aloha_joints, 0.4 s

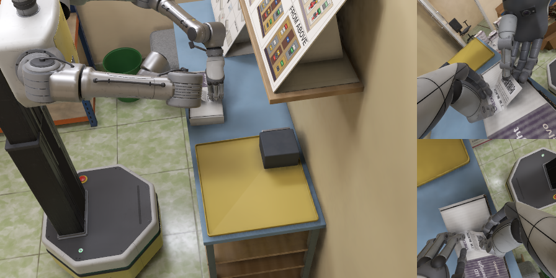R joints 80 24 -112 121 36 -71 -80, 514 51 876, 78 38 -50, -39 -34 -86, 1, tips 17 43 133, 26 62 136, 6 58 135, -11 53 132. L joints 50 39 -60 98 86 -58 -41, 587 56 858, 0 -2 -100, 10 99 -2, 21, tips 16 -33 134, 25 -70 136, 6 -70 135, -11 -71 131. Torso joints 787. Base. Camera 455 -1254 2170, 5 64 -77, 99 -15 -6
[0.878, 0.686, -1.050, 1.705, 1.505, -1.019, -0.709, 0.20, 0.016, -0.033, 0.134, 0.025, -0.070, 0.136, 0.006, -0.070, 0.135, -0.011, -0.071, 0.131, 1.390, 0.418, -1.948, 2.108, 0.625, -1.236, -1.393, 0.01, 0.017, 0.043, 0.133, 0.026, 0.062, 0.136, 0.006, 0.058, 0.135, -0.011, 0.053, 0.132, 0.787, 0.000, 0.000, 0.000]

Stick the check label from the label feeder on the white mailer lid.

[0.873, 0.684, -1.049, 1.697, 1.508, -1.015, -0.721, 0.25, 0.015, -0.028, 0.135, 0.025, -0.070, 0.136, 0.006, -0.070, 0.135, -0.011, -0.071, 0.131, 1.382, 0.405, -1.955, 2.158, 0.606, -1.285, -1.348, 0.15, 0.016, 0.033, 0.134, 0.024, 0.068, 0.134, 0.006, 0.067, 0.135, -0.011, 0.064, 0.131, 0.786, 0.000, 0.000, 0.000]
